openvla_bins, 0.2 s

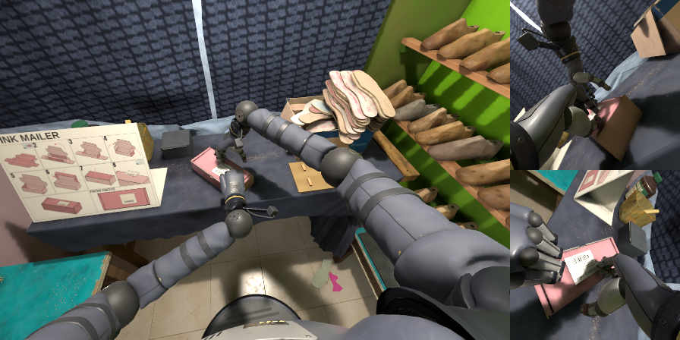R -84 -37 742, 22 60 77, -97 4 24, 73, tips 15 3 125, 22 92 125, 4 91 125, -12 91 122, -27 91 109. L -72 37 690, -21 0 98, 4 100 0, 0, tips 14 -38 123, 16 -61 126, 7 -44 74, -10 -40 66, -21 -39 59. Base. Head -10 50. Camera 1377, 0 -65 -76

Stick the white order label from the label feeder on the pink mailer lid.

128 128 128 128 128 128 198 128 128 128 128 128 128 128 128 128 128 128 128 128 128 128 128 128 128 128 128 128 19 129 129 128 128 128 128 128 128 128 128 128 128 128 128 128 128 128 128 128 128
